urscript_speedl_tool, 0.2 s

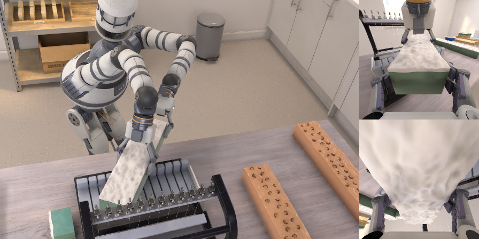R -66 977 848, -13 91 -39, 96 1 -27, 93. L -22 973 1008, -27 23 -93, -96 -2 28, 95. Camera 1122, 5 67 74, 100 -8 0

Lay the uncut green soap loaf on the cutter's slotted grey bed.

speedl(in_tool([-0.016, 0.001, 0.007, 0.07, 0.00, 0.21]), a=5) # right
rq_move(79) # right
speedl(in_tool([0.001, -0.033, -0.156, 0.00, 0.00, 0.00]), a=5) # left
rq_move(5) # left
